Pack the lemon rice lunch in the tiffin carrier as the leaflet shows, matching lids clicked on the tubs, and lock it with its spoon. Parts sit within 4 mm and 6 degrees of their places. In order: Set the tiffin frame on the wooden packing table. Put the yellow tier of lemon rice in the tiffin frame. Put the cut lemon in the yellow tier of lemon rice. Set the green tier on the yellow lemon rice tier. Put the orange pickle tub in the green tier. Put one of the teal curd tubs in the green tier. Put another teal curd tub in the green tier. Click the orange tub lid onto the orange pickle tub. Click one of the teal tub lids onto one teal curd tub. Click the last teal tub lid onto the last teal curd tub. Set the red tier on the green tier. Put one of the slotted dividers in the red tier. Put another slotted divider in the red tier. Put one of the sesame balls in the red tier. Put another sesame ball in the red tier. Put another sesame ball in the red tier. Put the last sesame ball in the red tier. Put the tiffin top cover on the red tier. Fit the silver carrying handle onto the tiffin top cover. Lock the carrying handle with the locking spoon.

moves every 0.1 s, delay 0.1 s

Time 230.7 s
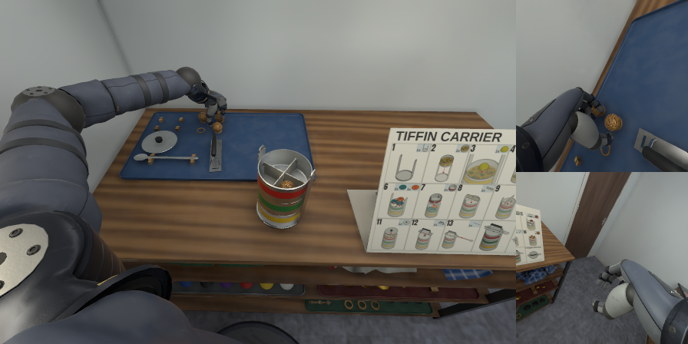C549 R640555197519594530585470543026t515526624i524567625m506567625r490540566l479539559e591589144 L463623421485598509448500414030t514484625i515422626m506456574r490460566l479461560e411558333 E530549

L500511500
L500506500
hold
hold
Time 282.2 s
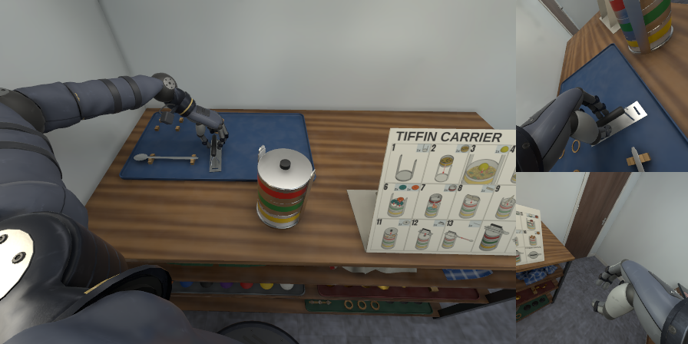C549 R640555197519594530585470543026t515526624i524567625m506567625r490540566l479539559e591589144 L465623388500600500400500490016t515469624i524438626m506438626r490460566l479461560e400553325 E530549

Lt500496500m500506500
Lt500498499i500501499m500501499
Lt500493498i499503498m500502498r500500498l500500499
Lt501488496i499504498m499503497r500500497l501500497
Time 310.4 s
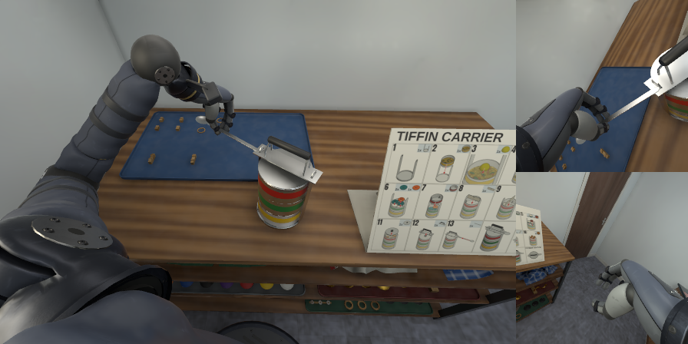C549 R640555197519594530585470543026t515526624i524567625m506567625r490540566l479539559e591589143 L479586362498600504439502421004t513464625i524444625m507444626r490457556l478458551e407589320 E530549

L515500490t501495499m500501500e499489506
L515500489t500496499e504494507
L512500491t499500501i500502501m500502501r500503510l501503508
L507500495
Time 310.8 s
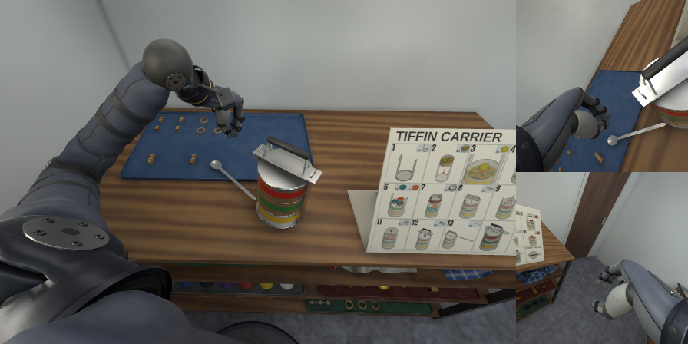C549 R640555197519594530585470543026t515526624i524567625m506567625r490540566l479539559e591589143 L486586358498600504439502421000t515457623i523446624m506447624r490457556l478458551e409586323 E530549

Lt500500501i500503500
Lt500497499i500501499m500502499r500500502l500500502
Lt501495499i500502499m500503499r500499498l500499499
L500500500r500500497l501499498
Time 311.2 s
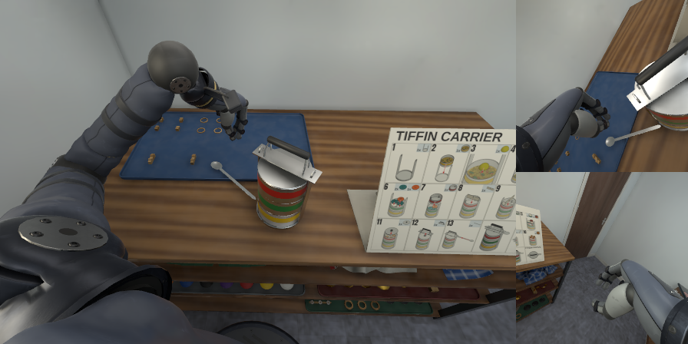C549 R640555197519594530585470543026t515526624i524567625m506567625r490540566l479539559e591589143 L487586356498600504439502421000t515459624i524448625m507449625r490460566l479461559e410587324 E530549

Lr500500497l501500497
L500502500r500500497l501500498
L500506502499502500500r500499498l500499498
L500513505498504499500e498510493
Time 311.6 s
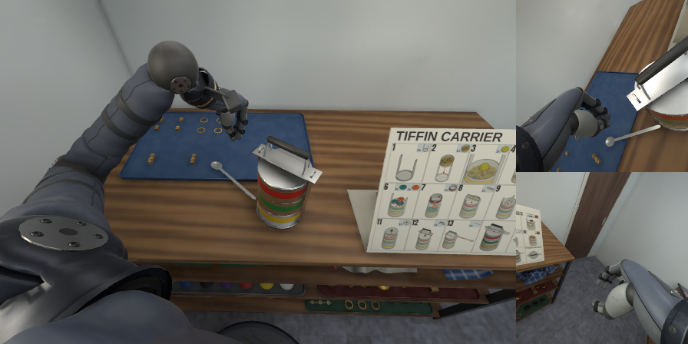C549 R640555197519594530585470543026t515526624i524567625m506567625r490540566l479539559e591589143 L487587356498600504439502421000t515458625i524448625m507449626r490460562l479461556e410587323 E530549

L500520507498506498500r500499499e497516488
L499526508498507497500e494518483
L496531510498507497500e492519480
L492536510498506497500e491520476
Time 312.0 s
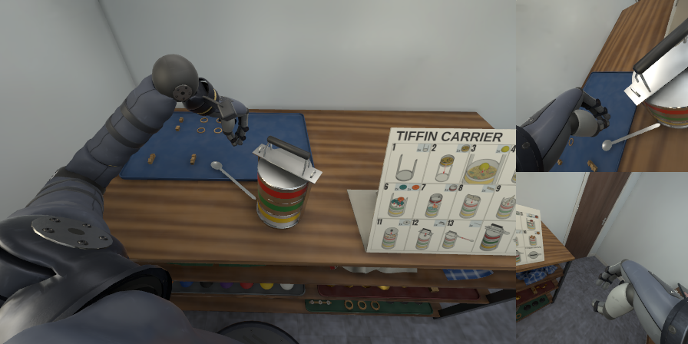C549 R640555197519594530585470543026t515526624i524567625m506567625r490540566l479539559e591589143 L487594359501600501433501426000t515458625i524448625m507449626r490459561l479460555e409592319 E530549

L488538510499505497500e490519474
L485538510500504498500e489516473
L483536509501503498500e490513474
L482533507501502499500e490510475
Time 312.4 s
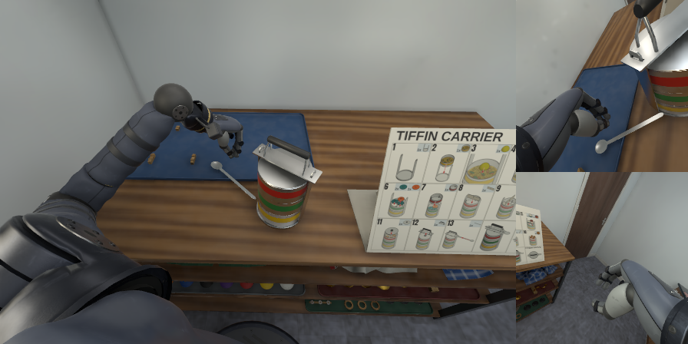C549 R640555197519594530585470543026t515526624i524567625m506567625r490540566l479539559e591589143 L483610363505600499427502432000t515458625i524448625m507449626r490459561l479460555e405600308 E530549

L483527504501501500500e492508479
L487520503
L492511502501500500500
L497504501
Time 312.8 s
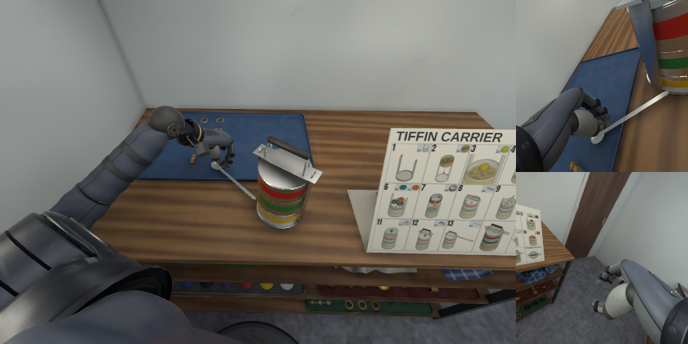C549 R640555197519594530585470543026t515526624i524567625m506567625r490540566l479539559e591589143 L476622365506600500426504433000t515458625i524448625m507449626r490459561l479460555e401604299 E530549

hold
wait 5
Lt500497499i499500500m499501499
Lt500503499i500496500m500496499r500500502l500500501
Lt500510500i500491500m500490500r500502503l500500502
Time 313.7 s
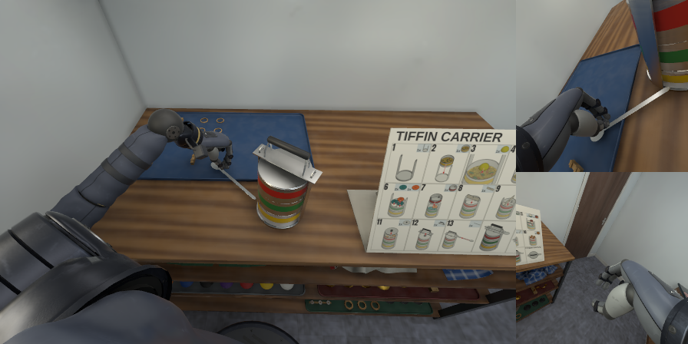C549 R640555197519594530585470543026t515526624i524567625m506567625r490540566l479539559e591589143 L475623366506600500426504433000t515458624i524447625m506449625r490459561l479460555e401604298 E530549

Lt500512500i501489500m500488500r500502504
Li500492500r500501503l500500502
hold
Lr500499501
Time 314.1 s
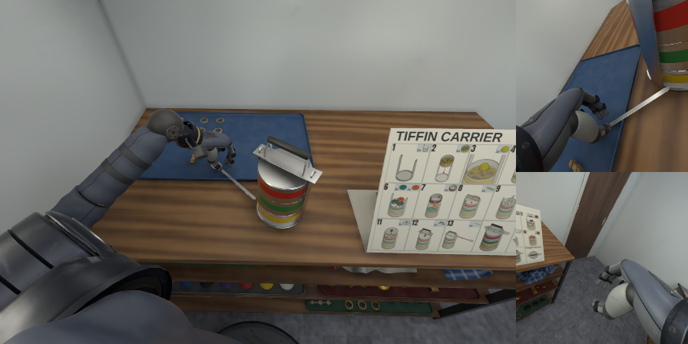C549 R640555197519594530585470543026t515526624i524567625m506567625r490540566l479539559e591589143 L475623366506600500426504433017t515469624i524437625m506437625r490460565l478460558e401604298 E530549

Ll500501501
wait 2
L500503500l501500501
L500508500500501501500l501500501
L500513500
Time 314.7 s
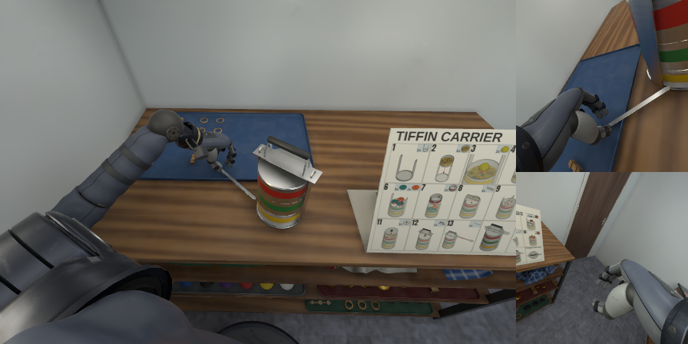C549 R640555197519594530585470543026t515526624i524567625m506567625r490540566l479539559e591589143 L475625366505600500425504433018t515470624i524437625m506436625r490460566l479461559e401604298 E530549

L500514500
L500513499
L500510500
L500507500
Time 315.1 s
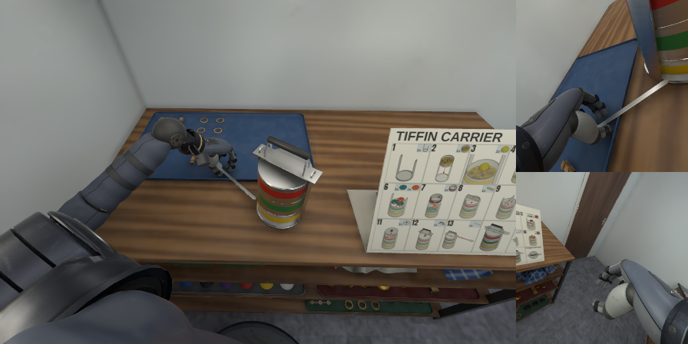C549 R640555197519594530585470543026t515526624i524567625m506567625r490540566l479539559e591589143 L475630366505600500425504434018t515470624i524437625m506436625r490460566l479461560e401606297 E530549

hold
hold
hold
Lt500495500i500504500m500505500
hold
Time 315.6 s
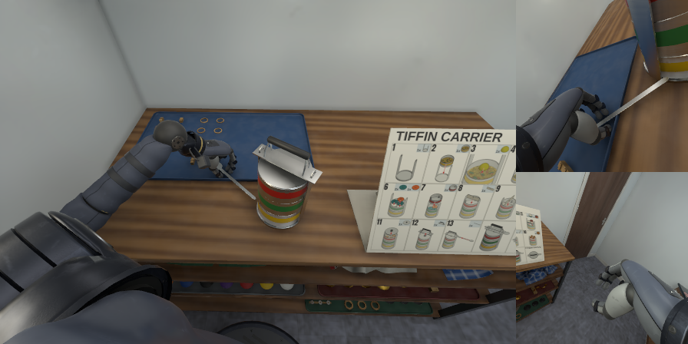C549 R640555197519594530585470543026t515526624i524567625m506567625r490540566l479539559e591589143 L475631366505600500425504434018t515470624i524437625m506436625r490460566l479461560e401606296 E530549

Li500504500m500505500
Lt499496500i500504500m500505500
Lt499496500i500504500m500505500
Lt500496500i500504500m500505500
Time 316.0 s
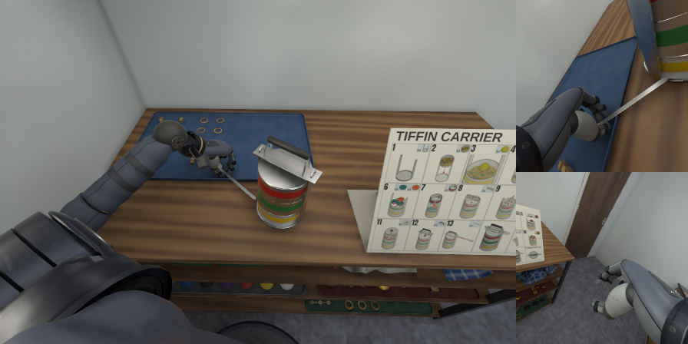C549 R640555197519594530585470543026t515526624i524567625m506567625r490540566l479539559e591589143 L475631366505600500425504434007t515464625i524442625m506443626r490460566l479461560e401606296 E530549

Lt500499500i500501500m500501500
Lt501495498i499501499m500502498l500500499
Lt501490496i499503498m500504497r500500497l500500497
hold
Lt500492497i499504499m499505498r500500497l501500497
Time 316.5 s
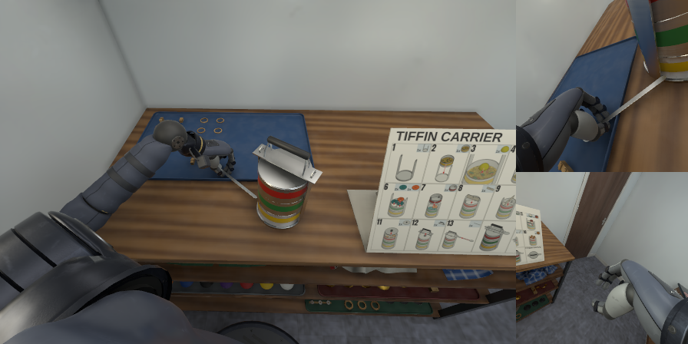C549 R640555197519594530585470543026t515526624i524567625m506567625r490540566l479539559e591589143 L475631366505600500425504434005t515463624i524443625m507444625r490460564l479461558e401606296 E530549

Lr500500497l501499498
Ll501499498
Lr500500497l500500498
L500498500r500500497l500500498
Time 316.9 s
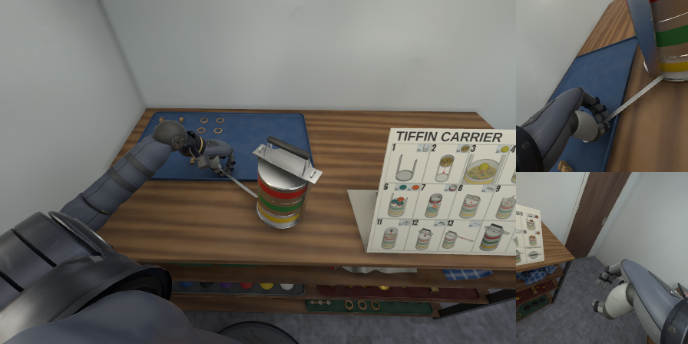C549 R640555197519594530585470543026t515526624i524567625m506567625r490540566l479539559e591589143 L475631366505600500425504434004t515463624i523443625m506444625r490460561l479460555e401606296 E530549

L500493500
L499488501t500492498r500499497l500499498
L497485503t500496499m500502499r500499498
L495484505m500503499
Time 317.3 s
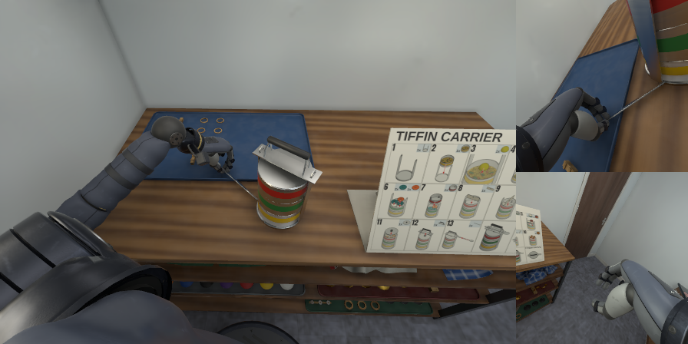C549 R640555197519594530585470543026t515526624i524567625m506567625r490540566l479539559e591589143 L475628366505600500425504434000t515459623i523446624m506445625r490459558l479459553e401605297 E530549

L494485507m500504498r499499499l500499499
L495490506
L497496503r500499499
Lr500498499
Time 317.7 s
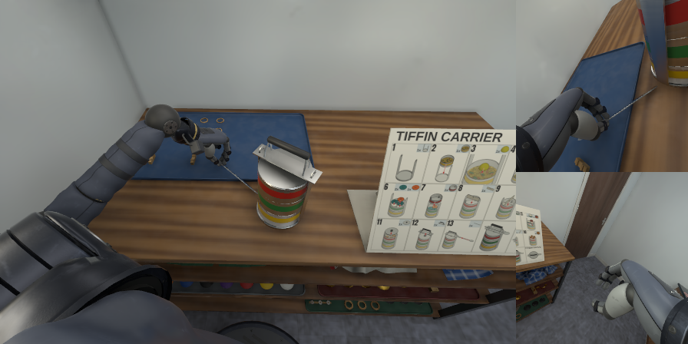C549 R640555197519594530585470543026t515526624i524567625m506567625r490540566l479539559e591589143 L473622368505600500425504434000t516459623i523446624m506446625r490458557l478458552e400602300 E530549

hold
hold
L500504500t499498500
L500509500
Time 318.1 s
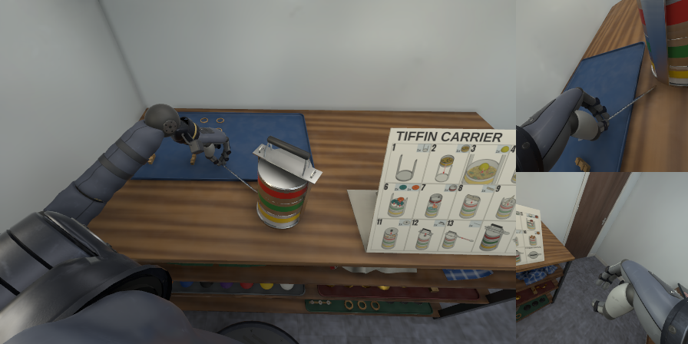C549 R640555197519594530585470543026t515526624i524567625m506567625r490540566l479539559e591589143 L473622368505600500425504434000t516459623i523446624m506446625r490457556l478458551e400602300 E530549

L500513500
L500513500t499497499i500501500m500504498
L500511500
L500508500m500505498
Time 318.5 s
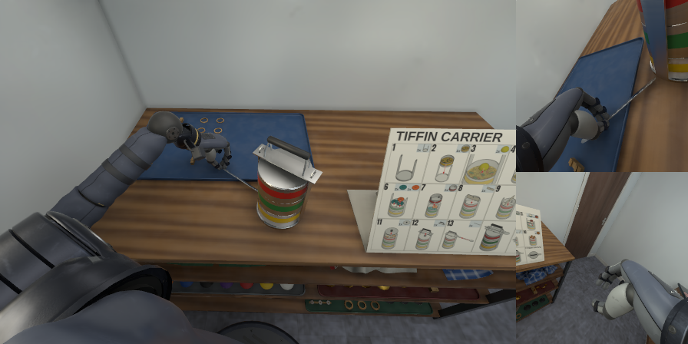C549 R640555197519594530585470543026t515526624i524567625m506567625r490540566l479539559e591589143 L473628368505600500425504434000t515459623i523446624m506445625r490457556l478458551e400604298 E530549

Lt501495499m500503499
L500501500t501496499i500501500
Lt500501501i501500501m500501501r500503510l501503508
Lt500500501i501502501
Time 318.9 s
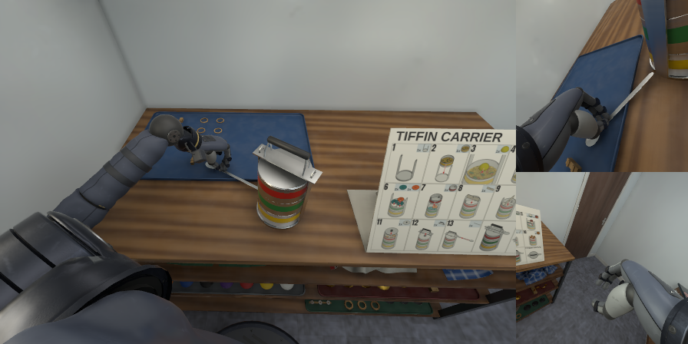C549 R640555197519594530585470543026t515526624i524567625m506567625r490540566l479539559e591589143 L473629368505600500425504434000t515457623i523446625m506448624r490457556l478458551e401605297 E530549

Lt500499501i501503501
Lt500499500i500501500r500500502
L500499500500499500500t500501499i500498499m500499499r500500501
L501498500499498500500t500506500i500493500m500493500
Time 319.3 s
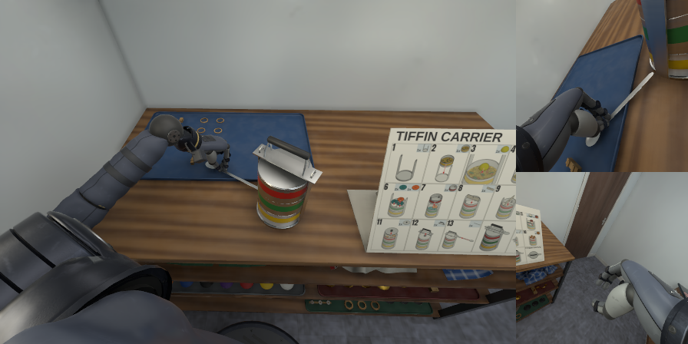C549 R640555197519594530585470543026t515526624i524567625m506567625r490540566l479539559e591589143 L473629368505600500426504433000t515459624i524448626m506448625r490460566l479461559e401605297 E530549

L502497499498495501500t500511500i500489500m500489500
L503499499497491502500t500511501i500490500m500489501
L504500498497489502500
L505500498496488502500
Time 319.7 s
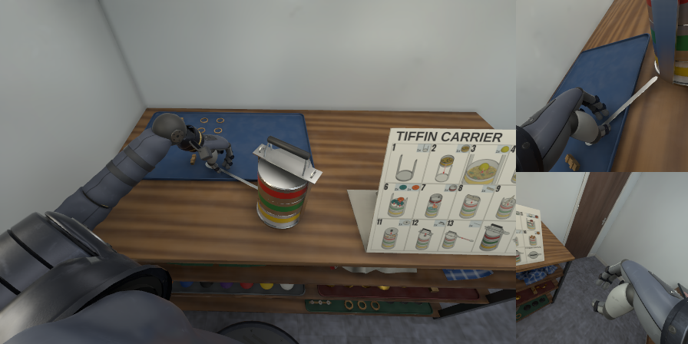C549 R640555197519594530585470543026t515526624i524567625m506567625r490540566l479539559e591589143 L474629368503600497432500427016t515469625i524437625m506438625r490460566l479461559e402605298 E530549

L505499499497490502500t500501500
L503500499498493501500
L501502499499496500500
L500503500
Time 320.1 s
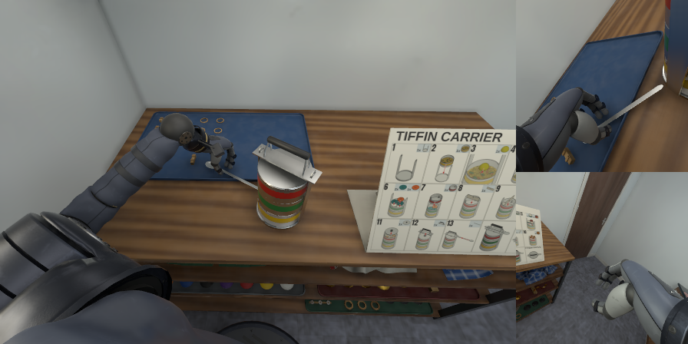C549 R640555197519594530585470543026t515526624i524567625m506567625r490540566l479539559e591589143 L475629367502600494442496418019t515470625i524436625m506436626r490460566l479461559e404606300 E530549

L500505500
L500505500
L500505500
L500504500
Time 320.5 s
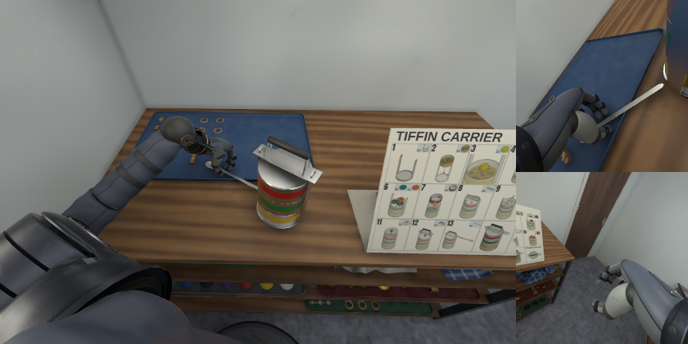C549 R640555197519594530585470543026t515526624i524567625m506567625r490540566l479539559e591589143 L475630367502600494443496418019t515470625i524436625m506436626r490460566l479461559e404607300 E530549

hold
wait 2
Lt500494500i500505500m500505500
hold
Lt500494500i500505500m500505500
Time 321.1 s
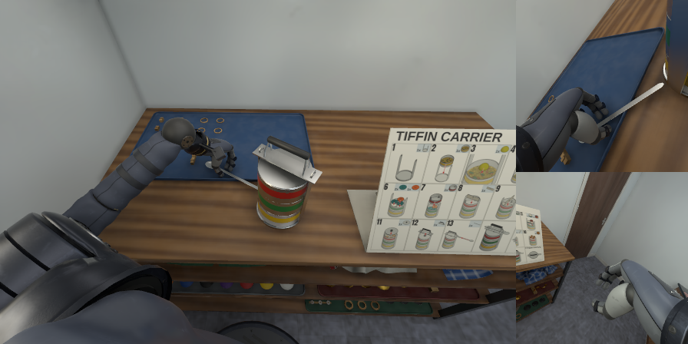C549 R640555197519594530585470543026t515526624i524567625m506567625r490540566l479539559e591589143 L475631367502600494443496418015t515468625i524438625m506438625r490460566l479461559e404607299 E530549

Lt500495500i500505500m500505500
Lt500495500i500505500m500505500
Lt500498500i500505500m500502500
Lt500496498i499501499
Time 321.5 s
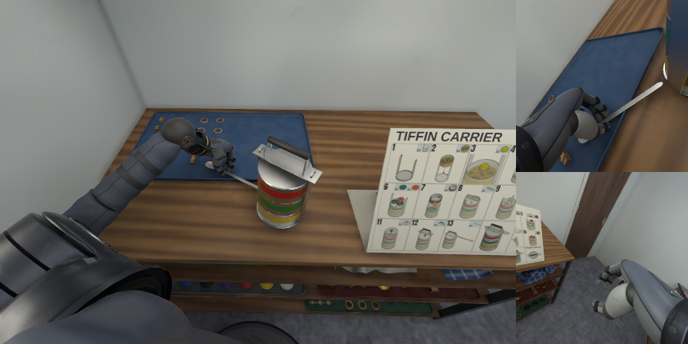C549 R640555197519594530585470543026t515526624i524567625m506567625r490540566l479539559e591589143 L475631367502600494443496418006t515464625i524443626m506443626r490460566l479461559e404607299 E530549

Lt501491497i499503499m500502499r500500498l500500499
Lt501489496i499503498m500503498r500500497l501500497
hold
Li499505498m500504498r500500497
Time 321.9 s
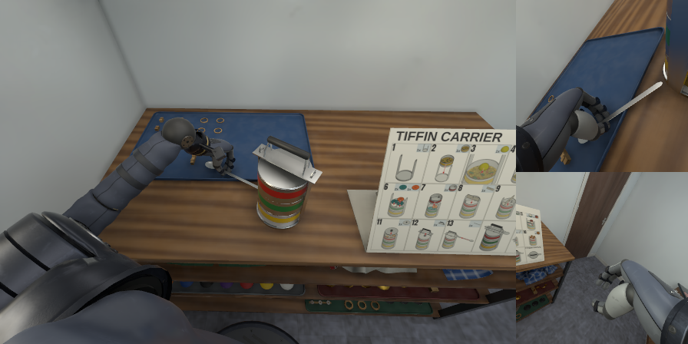C549 R640555197519594530585470543026t515526624i524567625m506567625r490540566l479539559e591589143 L475631367502600494443496418005t515463625i524443626m506443625r490460565l479461558e404607299 E530549

Lr500500497l501500497
hold
Lr500500497
Lr500500497l500500498
hold
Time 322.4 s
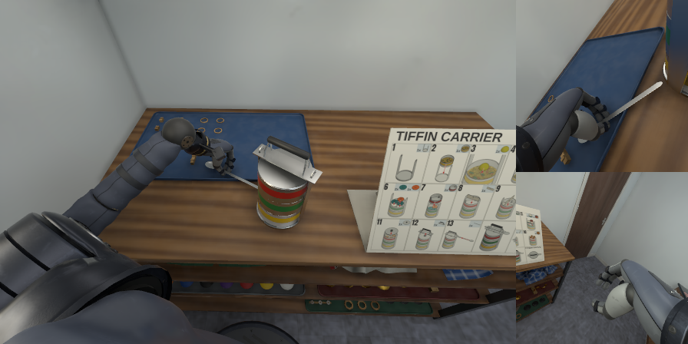C549 R640555197519594530585470543026t515526624i524567625m506567625r490540566l479539559e591589143 L475631367502600494443496418004t515462624i524443625m506443625r490460560l480461554e404607299 E530549

hold
L500495500r500499498l500499499
L499490500
L497486503
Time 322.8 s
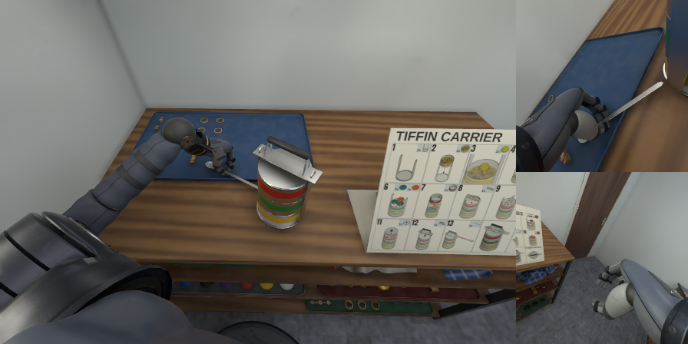C549 R640555197519594530585470543026t515526624i524567625m506567625r490540566l479539559e591589143 L475630367502600494443496418004t515462624i524443625m507443625r490460558l479460552e404607300 E530549

L494486505
L491488506r499499499l500499499
L490490507
L493494505
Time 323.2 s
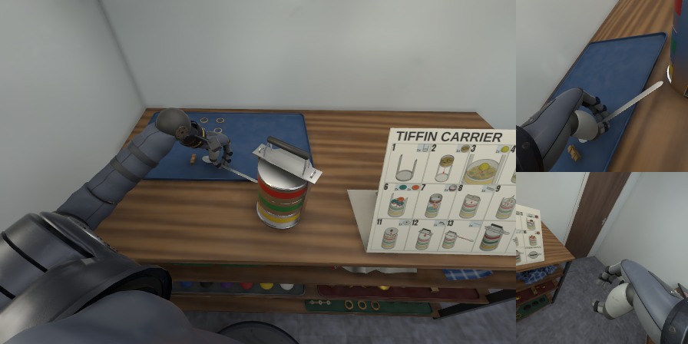C549 R640555197519594530585470543026t515526624i524567625m506567625r490540566l479539559e591589143 L473625369502600494443496418004t515462624i524443625m507443625r490459557l479460552e403605301 E530549

Lr500498499l500499499
hold
hold
L500494499
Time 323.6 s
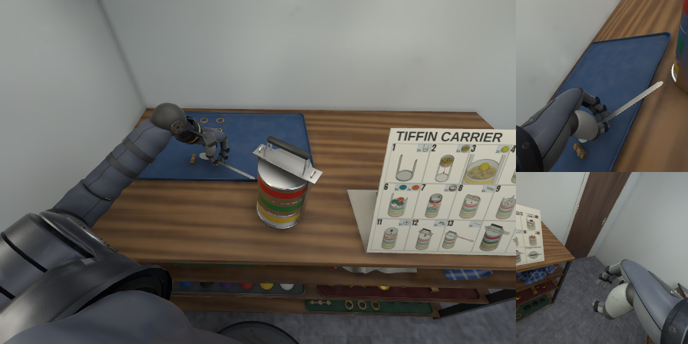C549 R640555197519594530585470543026t515526624i524567625m506567625r490540566l479539559e591589143 L471624370502600494443496418004t515462624i524443625m507443625r490457556l478458550e403603302 E530549

L500487499
L500477500
L500470500
L500465499
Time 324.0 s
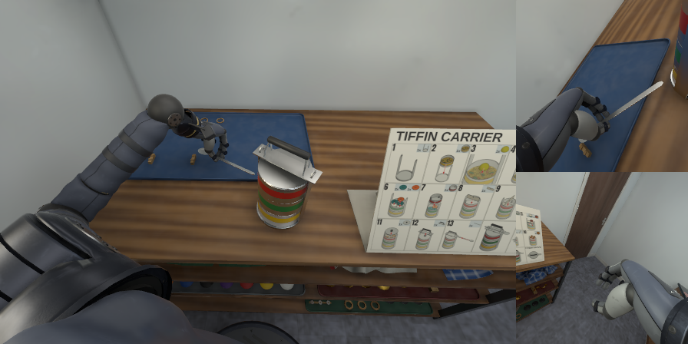C549 R640555197519594530585470543026t515526624i524567625m506567625r490540566l479539559e591589143 L471615370502600494443496418004t515462624i524443625m507443625r490457556l478458550e402600305 E530549

L501462498501500500500
L501461497502501500500
L501461495502501500500
L501463495503501499500e502488512
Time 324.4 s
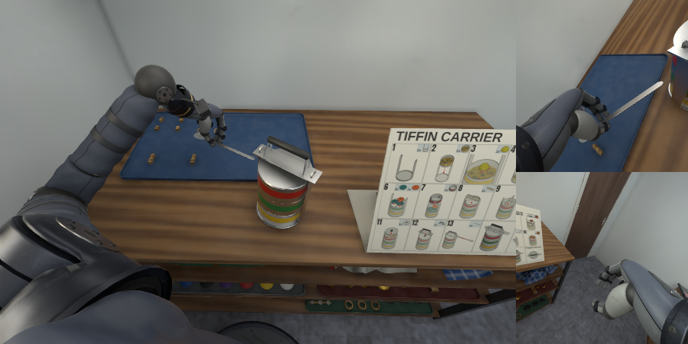C549 R640555197519594530585470543026t515526624i524567625m506567625r490540566l479539559e591589143 L472601369502600496442498418004t515462624i524443625m507443625r490457556l478458550e402595310 E530549

L501467495503502499500
L500474496
L500482498501500500500
L500491499501500500500
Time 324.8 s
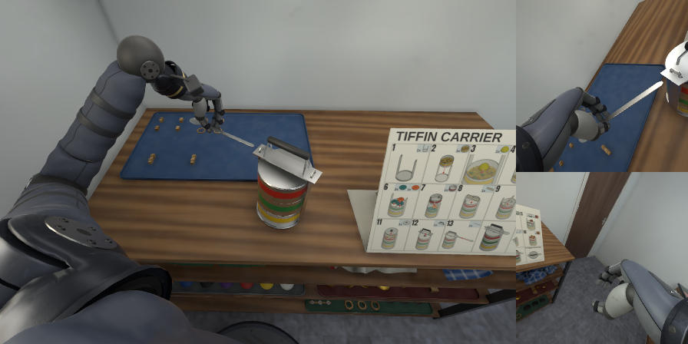C549 R640555197519594530585470543026t515526624i524567625m506567625r490540566l479539559e591589143 L472588367503600500441501419004t515462624i524443625m507443625r490457556l478458550e402590315 E530549

hold
hold
L500500500
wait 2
L502500499
L504499497500500499500
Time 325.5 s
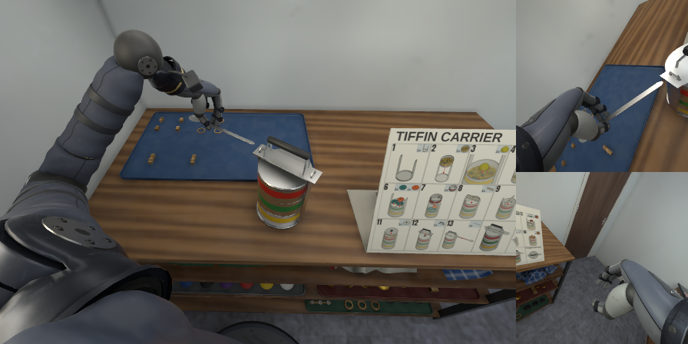C549 R640555197519594530585470543026t515526624i524567625m506567625r490540566l479539559e591589143 L472586367503600500441502419004t515462624i524443625m507443625r490457556l478458550e402588316 E530549

L506499496
L506500496
L505500496500500501500
L504500497501500502500
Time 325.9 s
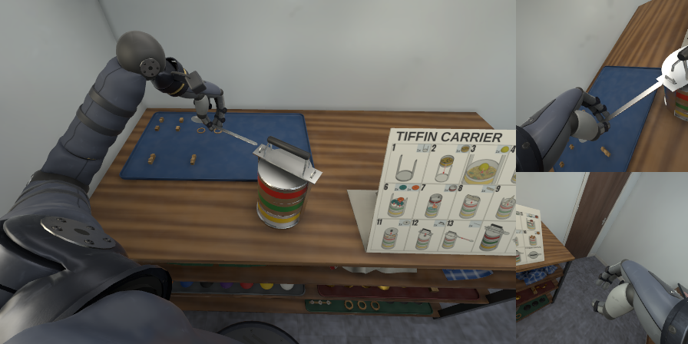C549 R640555197519594530585470543026t515526624i524567625m506567625r490540566l479539559e591589143 L474586366503600500441502419004t515462624i524443625m507443625r490457556l478458550e403589316 E530549

L502500498502500502500t500492498m499505498
L501500499502500502500
L501500499501500502500
L501500499501500502500
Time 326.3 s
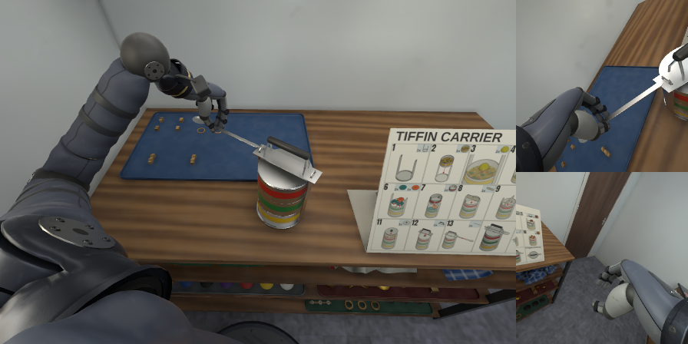C549 R640555197519594530585470543026t515526624i524567625m506567625r490540566l479539559e591589143 L475586365501600502441502419005t515463625i524443625m506443625r490457556l478458550e403588317 E530549

L500500500
hold
hold
hold
hold
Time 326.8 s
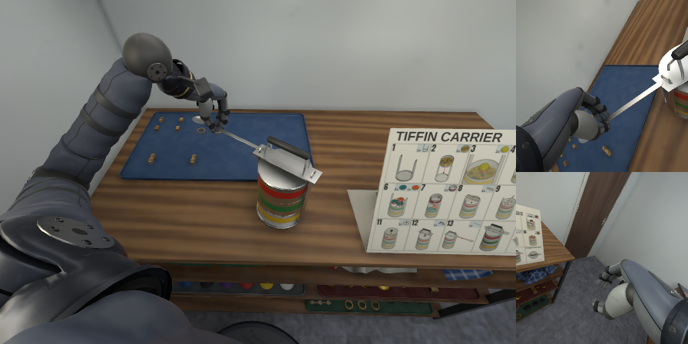C549 R640555197519594530585470543026t515526624i524567625m506567625r490540566l479539559e591589143 L475586365499600503441502419005t515463625i524443625m506443625r490457556l478458550e404587318 E530549

hold
L501499499
L503499499
L504500498
L504500497
L504500496
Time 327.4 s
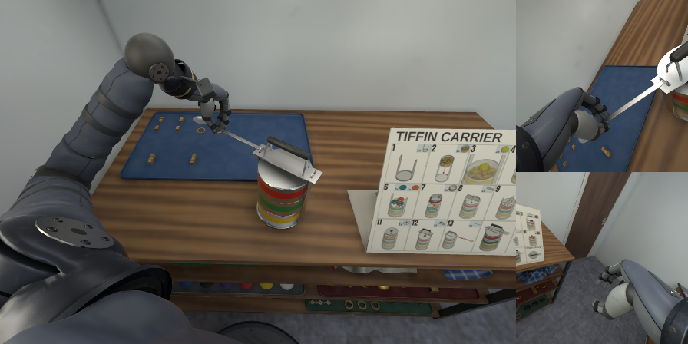C549 R640555197519594530585470543026t515526624i524567625m506567625r490540566l479539559e591589143 L476586364499600503441502419005t515463625i524443625m506443625r490457556l478458550e404587318 E530549

L505500496
L505500497
L505499497
L504499497
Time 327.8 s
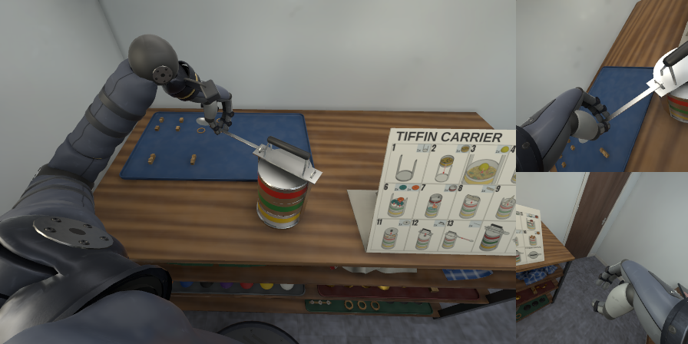C549 R640555197519594530585470543026t515526624i524567625m506567625r490540566l479539559e591589143 L478586363499600503441502419005t515463625i524443625m506443625r490457556l478458550e405588319 E530549

L502500498
hold
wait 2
L501500499
L503500498
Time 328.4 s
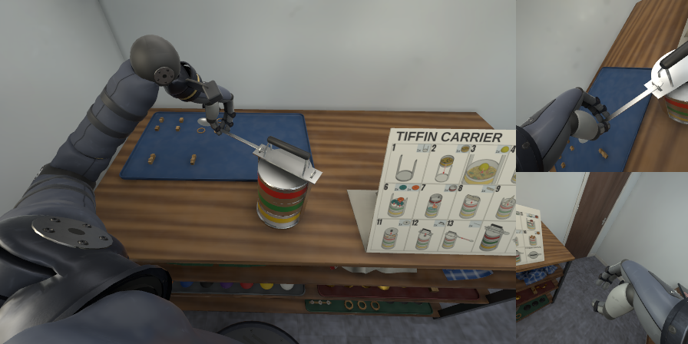C549 R640555197519594530585470543026t515526624i524567625m506567625r490540566l479539559e591589143 L479586362499600503441502419005t515463625i524443625m506443625r490457556l478458550e406588320 E530549

L505500497
L506499495
L508499494
L509500493500501500500
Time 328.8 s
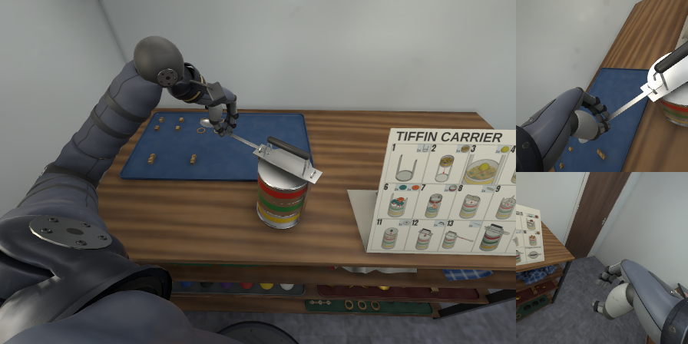C549 R640555197519594530585470543026t515526624i524567625m506567625r490540566l479539559e591589143 L481586360499600503441502419005t515463625i524443625m506443625r490457556l478458550e407588320 E530549

L510499493
L510500493e503497505
L510500493e501493505
L510500493e501494505
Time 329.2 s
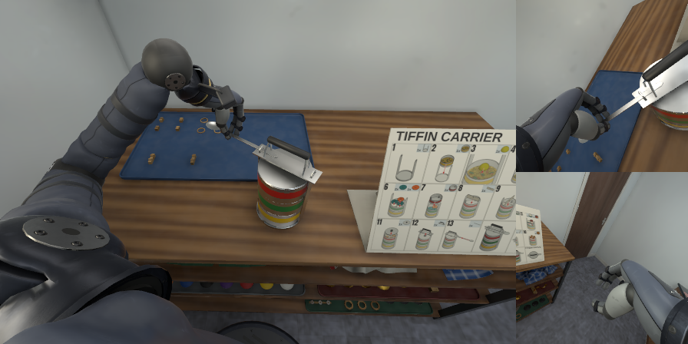C549 R640555197519594530585470543026t515526624i524567625m506567625r490540566l479539559e591589143 L486586357499600503440502420005t515463625i524443625m506443625r490457556l478458550e409587323 E530549

L510499493
L510499493
L510500493e507499505
L510500493e504496505
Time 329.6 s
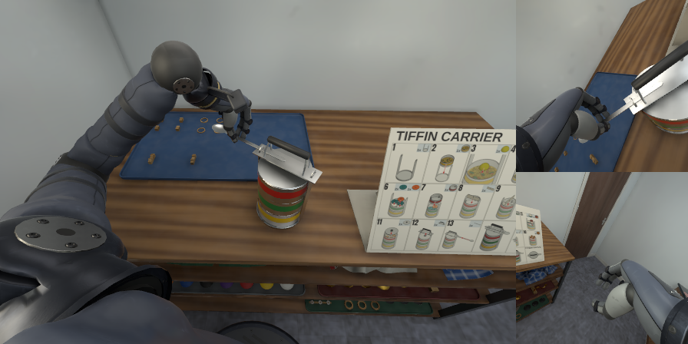C549 R640555197519594530585470543026t515526624i524567625m506567625r490540566l479539559e591589143 L490586354499600503440502420005t515463625i524443625m506443625r490457556l478458550e411586325 E530549

L509500492e503495505
L509499493e504495506
L510499493e505495506
L510500493e506496506
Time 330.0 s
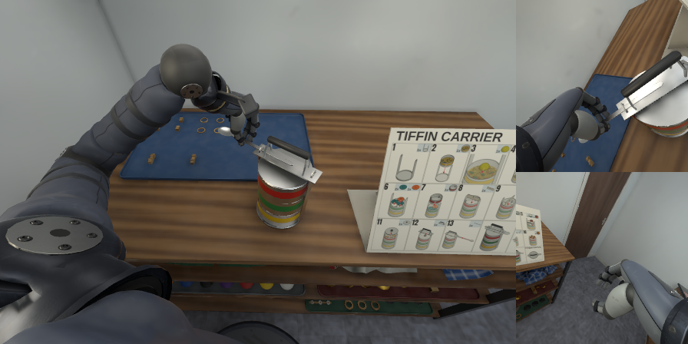C549 R640555197519594530585470543026t515526624i524567625m506567625r490540566l479539559e591589143 L494586351499600503440502420005t515463625i524443625m506443625r490457556l478458550e413584327 E530549

L509500494e505495505
L507500495e503495504
L504500497
hold
